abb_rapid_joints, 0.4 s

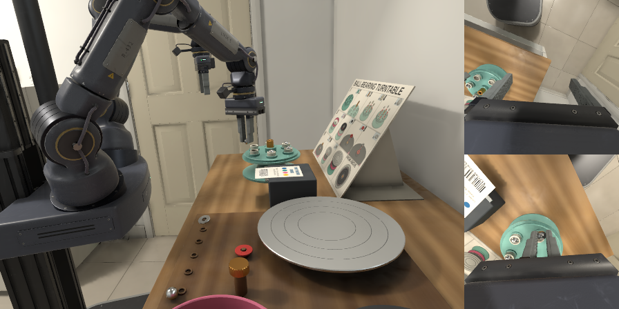R joints -27 44 0 85 -20 62 -3, 482 -9 130, -1 0 -100, -67 74 0, 16. L joints -16 7 -12 98 -19 78 8, 402 264 267, 0 0 -100, 0 100 0, 110. Torso joints 466. Base. Camera 282 -843 329, 17 95 -28, 98 -20 -8
T_ROB_R: MoveAbsJ [-27.4,44.1,0.4,85.3,-20.4,62.2,-2.9], vmax, fine, tool0;
T_ROB_R: g_MoveTo 15.5;
T_ROB_L: MoveAbsJ [-16.2,6.7,-12.5,97.6,-19.1,77.9,8.2], vmax, fine, tool0;
T_ROB_L: g_MoveTo 110.0;
Set_torso [466.0];
Set_base [0.0,0.0,0.0];

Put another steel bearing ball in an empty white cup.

T_ROB_R: MoveAbsJ [-30.5,56.0,1.1,69.2,-19.6,66.9,-1.2], vmax, fine, tool0;
T_ROB_R: g_MoveTo 0.0;
Set_base [-0.1,-0.1,0.0];
